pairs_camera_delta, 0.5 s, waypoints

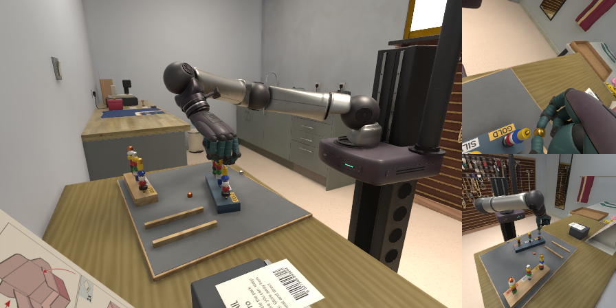R -22 28 606, 2 96 29, 80 16 -58, 3, tips 18 33 106, 18 58 108, 6 44 64, -10 42 57, -22 41 52. Base. Camera 334, -2 -96 -30

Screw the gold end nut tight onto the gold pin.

position x=+4 y=+0 z=+6 rotation rx=+0.2 ry=-0.3 rz=-0.2 grip=-3 thumb thumb_x=+0 thumb_y=+3 thumb_z=-1 index index_x=+1 index_y=-4 index_z=-2 middle middle_x=+0 middle_y=+0 middle_z=+0 ring ring_x=+0 ring_y=+0 ring_z=+1 little little_x=+0 little_y=+0 little_z=+0 | base forward=+0 left=-1 turn_left=+0.0
